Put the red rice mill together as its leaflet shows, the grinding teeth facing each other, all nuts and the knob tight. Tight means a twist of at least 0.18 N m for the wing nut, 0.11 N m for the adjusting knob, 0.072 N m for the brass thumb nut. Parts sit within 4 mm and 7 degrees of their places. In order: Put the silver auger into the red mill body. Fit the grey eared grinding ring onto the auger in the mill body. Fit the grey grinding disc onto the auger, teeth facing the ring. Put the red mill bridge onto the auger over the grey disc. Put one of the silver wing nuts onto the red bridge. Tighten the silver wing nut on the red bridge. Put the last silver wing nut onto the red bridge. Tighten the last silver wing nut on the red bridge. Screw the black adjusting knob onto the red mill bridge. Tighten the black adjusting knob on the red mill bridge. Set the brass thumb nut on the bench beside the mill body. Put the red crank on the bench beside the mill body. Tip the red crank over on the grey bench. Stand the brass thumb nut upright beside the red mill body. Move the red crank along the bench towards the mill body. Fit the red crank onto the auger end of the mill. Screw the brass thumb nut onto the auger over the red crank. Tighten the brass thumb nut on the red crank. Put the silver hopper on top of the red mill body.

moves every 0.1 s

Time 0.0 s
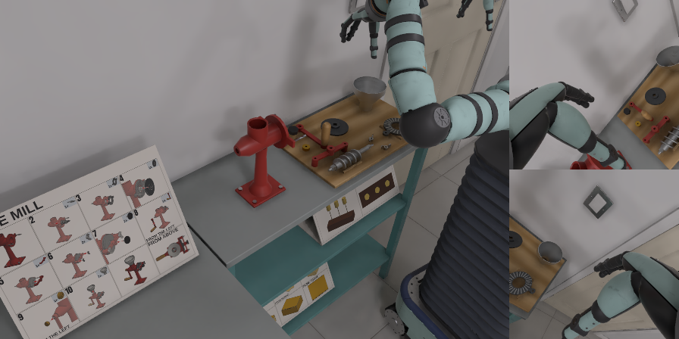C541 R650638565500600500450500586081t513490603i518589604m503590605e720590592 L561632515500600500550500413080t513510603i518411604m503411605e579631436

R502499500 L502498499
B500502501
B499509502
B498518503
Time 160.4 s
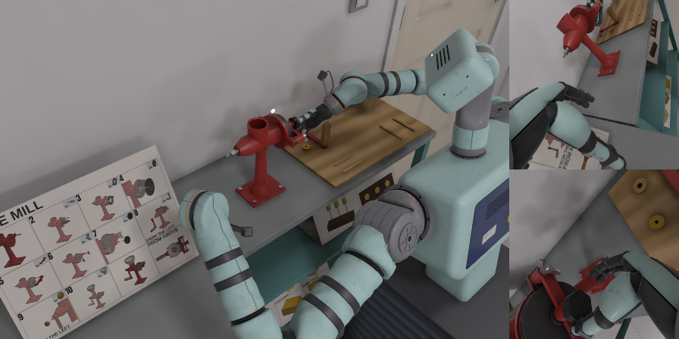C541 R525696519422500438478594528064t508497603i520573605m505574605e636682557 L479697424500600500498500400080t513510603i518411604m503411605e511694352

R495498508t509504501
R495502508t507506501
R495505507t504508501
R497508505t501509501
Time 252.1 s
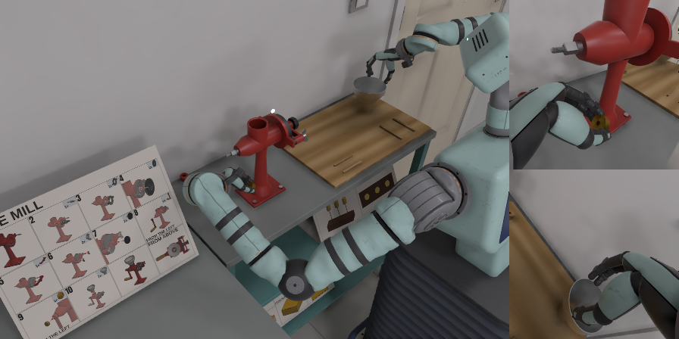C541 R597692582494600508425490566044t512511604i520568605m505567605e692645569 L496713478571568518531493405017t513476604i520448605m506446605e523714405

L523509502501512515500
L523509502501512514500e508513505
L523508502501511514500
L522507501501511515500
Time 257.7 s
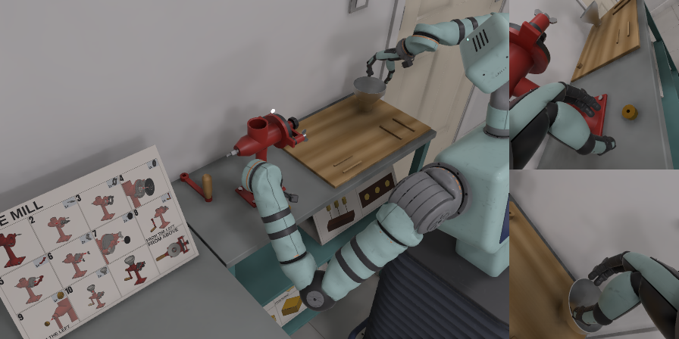C541 R597692582494599508425490566044t512511604i520568605m505567605e692645569 L511722477501600509477509403041t513488605i520434605m505434605e535728409

L452485491506489499500e489493510
L450485493505490500500e485489514
L450484496504490500500e483487518
L451484501504490500500e482485523
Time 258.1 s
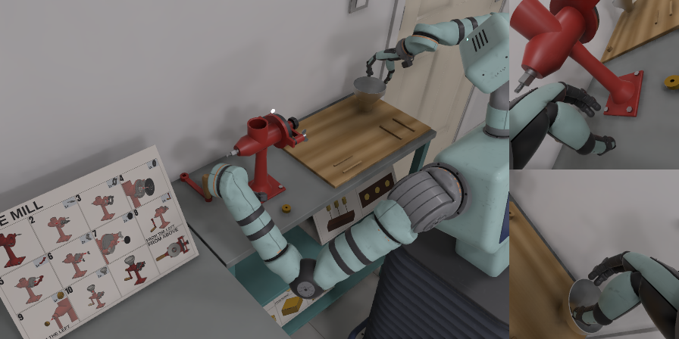C541 R597692582494599508425490566044t512511604i520568605m505567605e692645569 L487715475502598518495518402041t513488605i520434605m505434605e529724414

L452483508504489501500e482483528
L455483515503488501500e483483534
L464486526502486501500e489486540
L473490534501485501500e495490540
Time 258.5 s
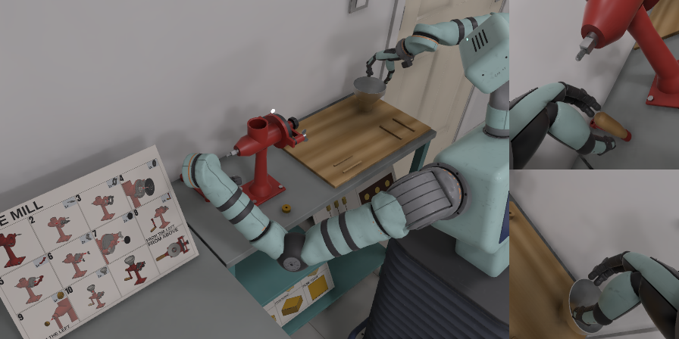C541 R597692582494599508425490566044t512511604i520568605m505567605e692645569 L470710482500598522511522403041t513488605i520434605m505434605e522717427

L486497529500487502500e502498530
L498504518500490502500
L502502507500494502500
L501500501
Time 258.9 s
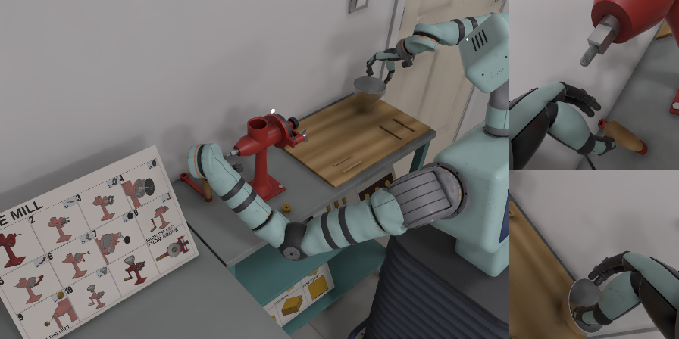C541 R597692582494599508425490566044t512511604i520568605m505567605e692645569 L466710490495598521525522406041t513488605i520434605m505434605e523717435

L501499500
hold
hold
hold
L501505500t500501500i500499500m500498500
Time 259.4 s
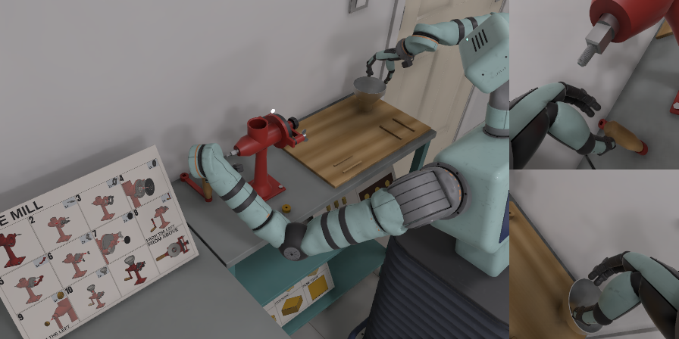C541 R597692582494599508425490566044t512511604i520568605m505567605e692645569 L466711491494598521525522406041t513488605i520434605m505434605e523717435

L501512500499500500500
L501516500
L501517500
L502516500
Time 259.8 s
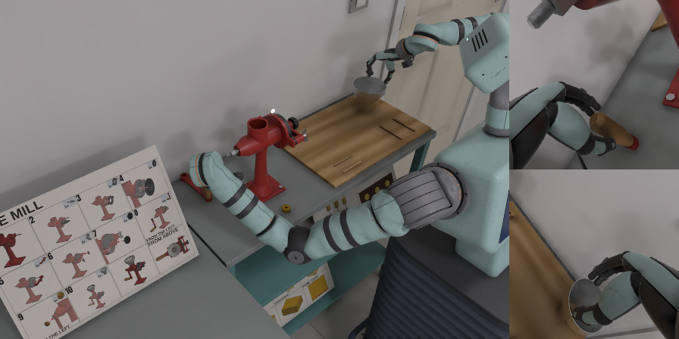C541 R597692582494599508425490566044t512511604i520568605m505567605e692645569 L466719491495598521525521405043t512489605i520433605m505432605e526720435

L501514499
L501514499e506505504
L501515499e507505505
L501511500499500500500e504504502
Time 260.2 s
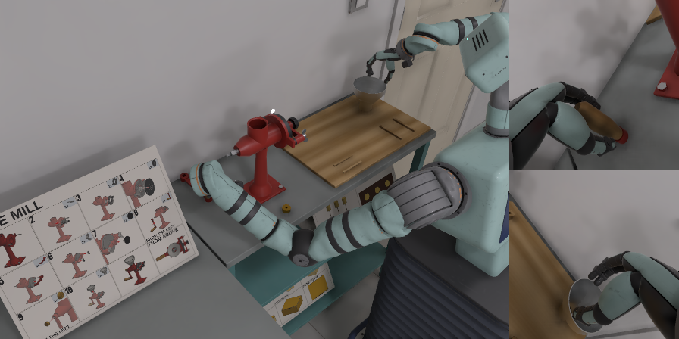C541 R597692582494599508425490566044t512511604i520568605m505567605e692645569 L466725491495598520525521405044t512489605i520433605m505432605e529723435

L501507500e502503501
hold
L501499499
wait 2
Lt500497500i500503500m500502500
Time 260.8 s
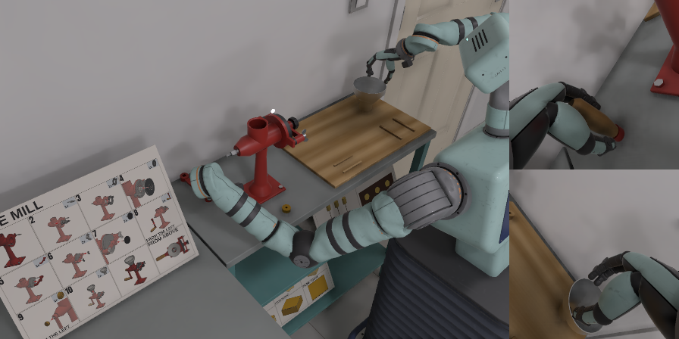C541 R597692582494599508425490566044t512511604i520568605m505567605e692645569 L466727491495598520525520405043t512489605i520433605m505432605e530724435

Lt500495500i500505500m500505500
Lt500495500i500505500
Lt500495500i500505500m500504500
Lt500496500i500506500m500504500
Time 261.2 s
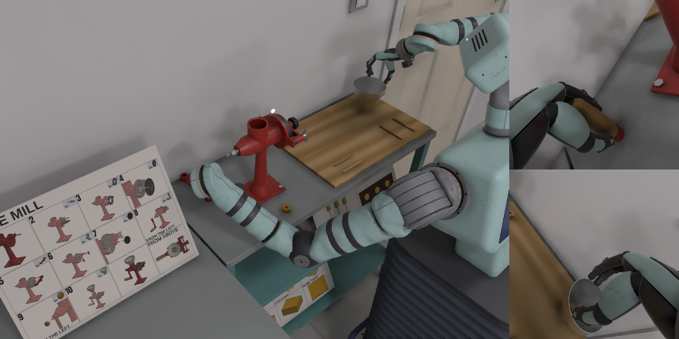C541 R597692582494599508425490566044t512511604i520568605m505567605e692645569 L466727491495598520525520405033t513483605i520439605m505437605e530724435

Lt500496500i500506500m500504500
Lt500496500i500506500m500504500
Lt500496500i500506500m500504500
Lt500495500i500506500m500504500
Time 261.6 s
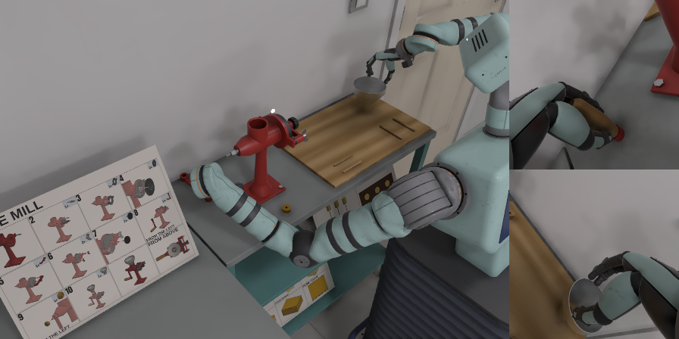C541 R597692582494599508425490566044t512511604i520568605m505567605e692645569 L466727491495598520525520405024t513480605i520445606m505442605e530724435

Lt500500499i500501500m500504501
Lm500504500
Lm500505500
Lm500506499
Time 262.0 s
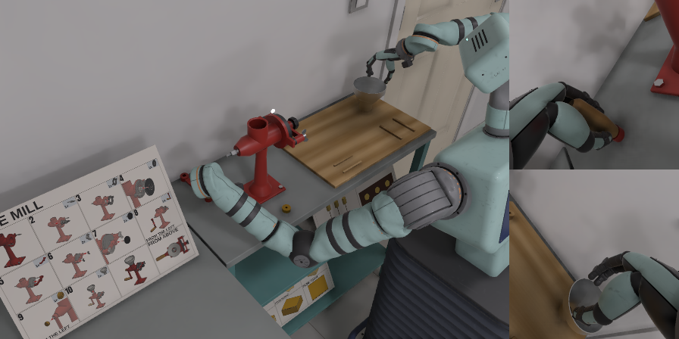C541 R597692582494599508425490566044t512511604i520568605m505567605e692645569 L466727491495598520525520405022t513481604i520445606m505446605e530724435

Lt500495500i499505499m500502499
Lt501488498i499508498m500504498
Lt502482496i499510497m500505497
Li499508497
Li498509497m500507497
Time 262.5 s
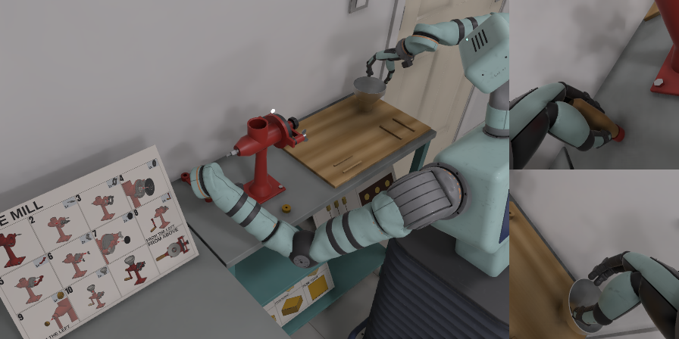C541 R597692582494599508425490566044t512511604i520568605m505567605e692645569 L466727491495598520525520405019t513479604i521447605m505447605e530724435

hold
hold
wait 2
L502497500
hold
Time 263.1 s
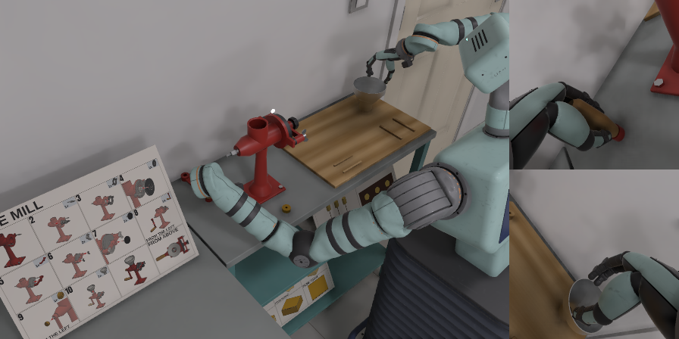C541 R597692582494599508425490566044t512511604i520568605m505567605e692645569 L466727491495598520525520405019t513479604i520447605m505447605e530724435

hold
hold
L502493497
L504489496
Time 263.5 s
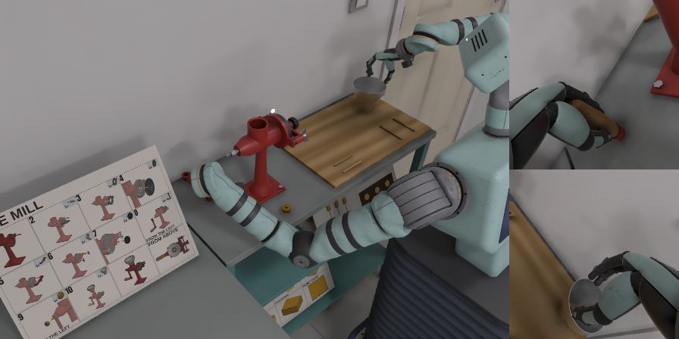C541 R597692582494599508425490566044t512511604i520568605m505567605e692645569 L466726490495598520525520405019t513479604i520447605m505447605e530724435

L505486495
L506485493500502500500
L506488490500508500500t501481494i499511497
L507493488501513500500t502479493i498512496m499508497
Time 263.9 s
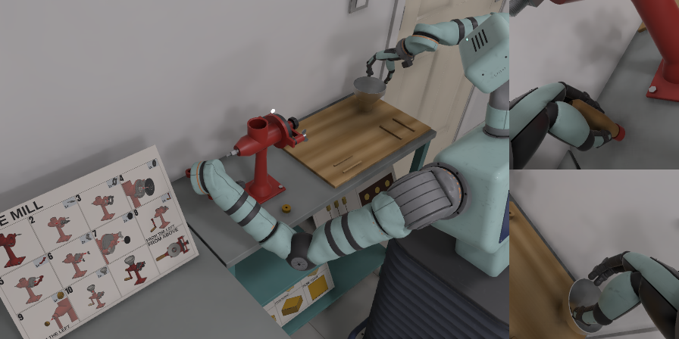C541 R597692582494599508425490566044t512511604i520568605m505567605e692645569 L469721487496598520517520404018t513478604i521447605m506447605e528723432

L507497485501516500500t502477492i498513496m499509496
L508499482500517500500m499510496e493493490
L509500479500518500500
L509500476500518500500
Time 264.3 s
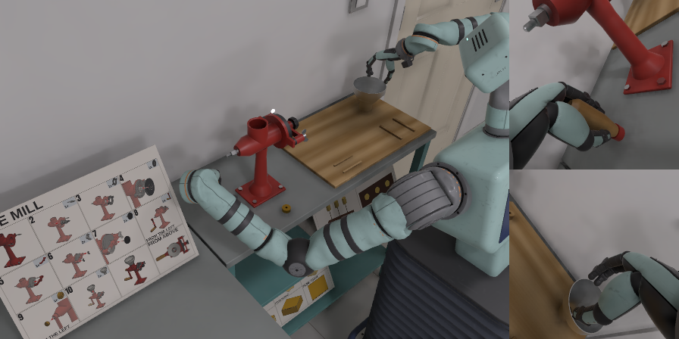C541 R597692582494599508425490566044t512511604i520568605m505567605e692645569 L472722480501598520495520402018t512478604i521447606m505447605e525720426

L509500473500518500500
L510499470500518500500
L511497467500518500500
L511495467500517499500
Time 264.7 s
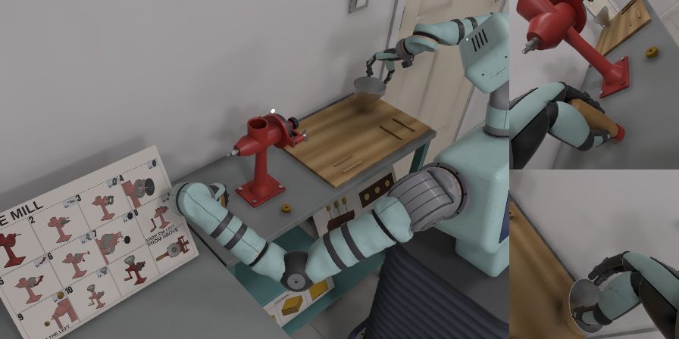C541 R597692582494599508425490566044t512511604i520568605m505567605e692645569 L476722466506598519466520408018t512478604i521447606m504447605e523717413

L509496472500515499500
L506497479500512499500
L504501489500507499500
L502506496
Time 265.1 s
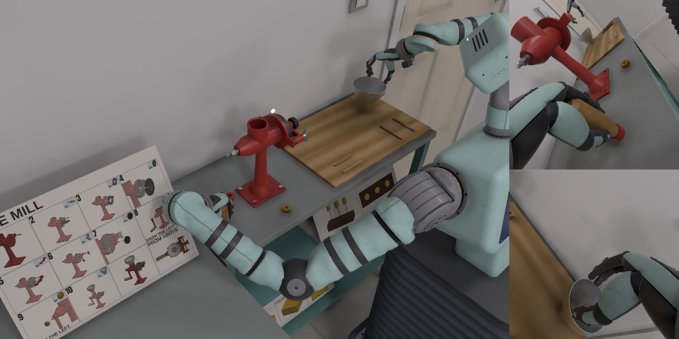C541 R597692582494599508425490566044t512511604i520568605m505567605e692645569 L479723458510598518453521414018t512478604i521447606m504447605e521712405

L501507499
L502506500
L502504500
L501502500
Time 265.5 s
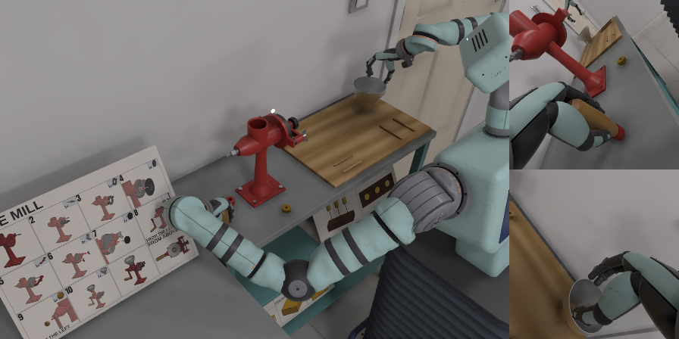C541 R597692582494599508425490566044t512511604i520568605m505567605e692645569 L479726458510598518453521414018t512478604i521447606m504447605e523714406

L501500500
hold
hold
L501498499t503483495i498510497m500507497
Lt501494499i499504499m500502499
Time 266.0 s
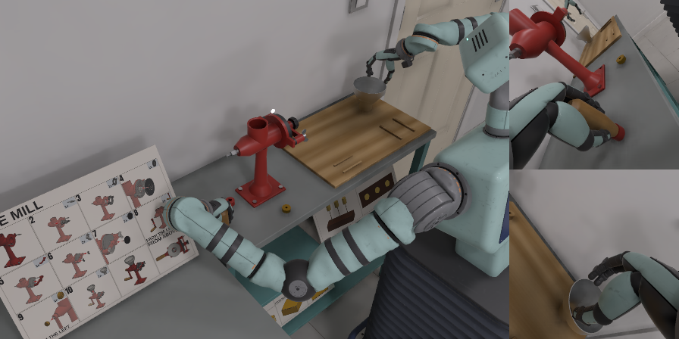C541 R597692582494599508425490566044t512511604i520568605m505567605e692645569 L478727458510598518453520414018t512478604i521447606m504447605e523714406

Lt500501500i500499500m500499500
Lt500501500i500499500m500499500
Lt500501500i500498500m500498500
Lt500502500i500498500m500498500
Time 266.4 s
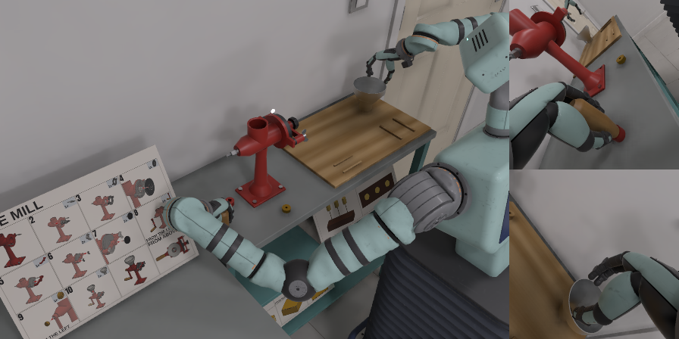C541 R597692582494599508425490566044t512511604i520568605m505567605e692645569 L478727458510598518453521414022t512480604i521445606m504446605e523714406

Lt500505500i500493500m500493500
Lt500511500i499488500m500488500
Lt501511500i499487499m501487500
Lt501507500
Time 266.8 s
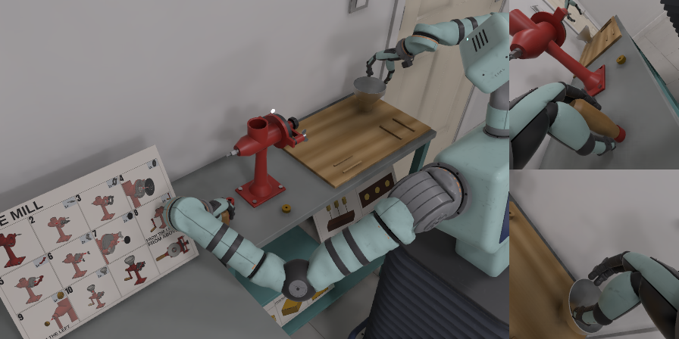C541 R597692582494599508425490566044t512511604i520568605m505567605e692645569 L479727458510598518453521414044t512490605i520433606m505433605e523714406

hold
Li500499500
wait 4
L502498500500499500500
L502498500500493500500
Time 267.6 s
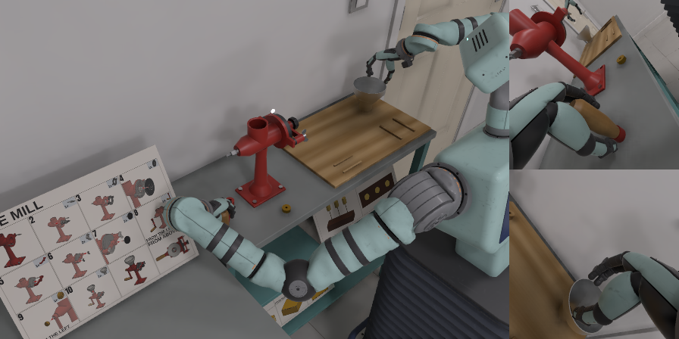C541 R597692582494599508425490566044t512511604i520568605m505567605e692645569 L479727458510598518453521414048t513492604i520430605m505431605e523714406

L502498500500486501500
L502499499501483500500
L501499499501483500500
L501499499500483500500
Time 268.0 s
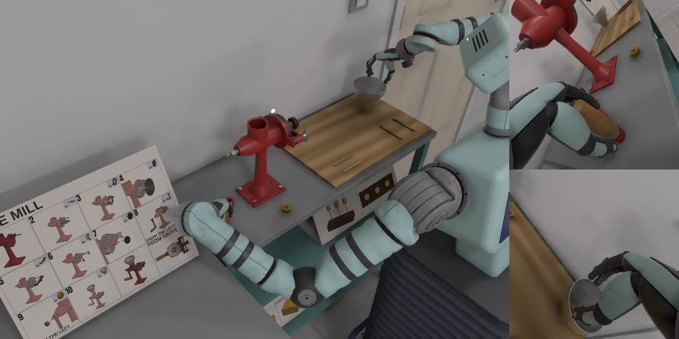C541 R597692582494599508425490566044t512511604i520568605m505567605e692645569 L479727458506598520472521406048t513492604i520430605m505431605e528721405

L502498499500483500500
L502498500501483500500
L501499500501483501500
L501499500500483501500e513514508
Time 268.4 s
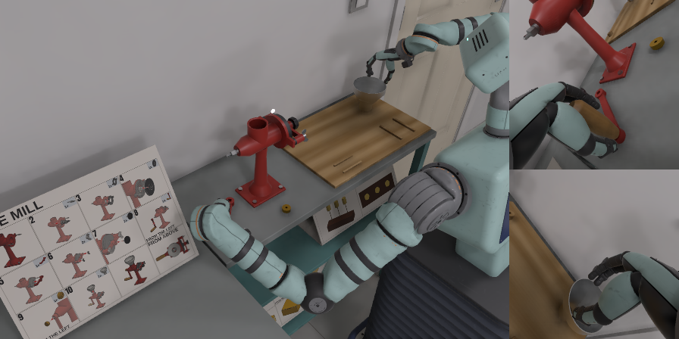C541 R597692582494599508425490566044t512511604i520568605m505567605e692645569 L479727458499598522501522402048t513492604i520430605m505431605e534727405

L502499500500483500500
L502498500501483500500
L502498500501483500500e513511509
L502498499500483500500
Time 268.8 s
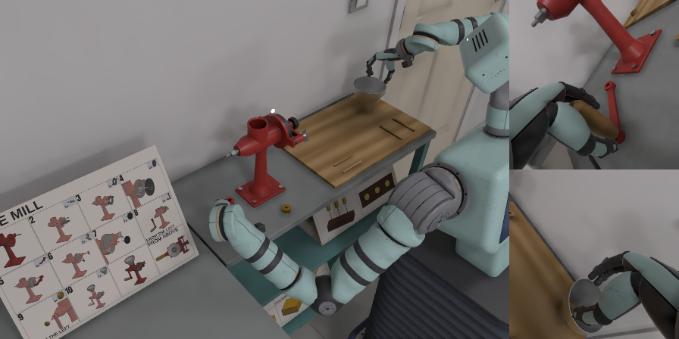C541 R597692582494599508425490566044t512511604i520568605m505567605e692645569 L479727459494597522526523406048t513492604i520430605m505431605e540732408

L501499500500483501500
L501499500500483501500
L502498500500483500500e511509512
L502499500500484500500
